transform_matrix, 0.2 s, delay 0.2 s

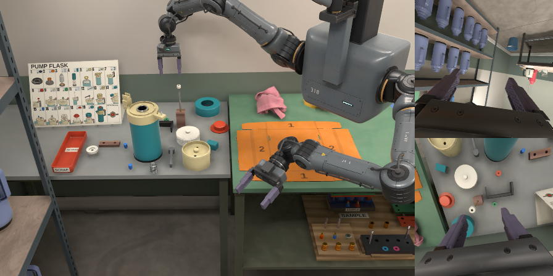R 257 -696 1017, 10 11 -99, 70 -71 -1, 69. L 537 20 924, 92 0 -39, 0 100 0, 94. Base. Camera 1350 692 1876, -56 -60 -57, -72 70 -3
right matrix: 0.708 0.699 0.098 0.257 0.691 -0.715 0.109 -0.696 0.146 -0.010 -0.989 1.017; gripper: 0.069
left matrix: -0.390 -0.002 0.921 0.537 0.000 1.000 0.002 0.020 -0.921 0.001 -0.390 0.924; gripper: 0.094
base: 0.000 0.000 0.000

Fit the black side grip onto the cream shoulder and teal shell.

right matrix: 0.959 0.262 0.109 0.290 0.261 -0.965 0.028 -0.721 0.112 0.001 -0.994 0.968; gripper: 0.034
